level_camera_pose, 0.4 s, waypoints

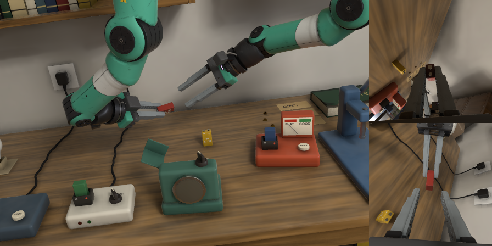R -39 369 924, -83 53 15, -30 -67 68, 40. L -119 401 917, 62 39 68, -29 -69 67, 16. Base. Camera 522, -5 44 90, 99 12 0
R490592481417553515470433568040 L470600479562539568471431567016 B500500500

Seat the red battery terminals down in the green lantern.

R481599483417553515469432567040 L471600479563538568469432567000
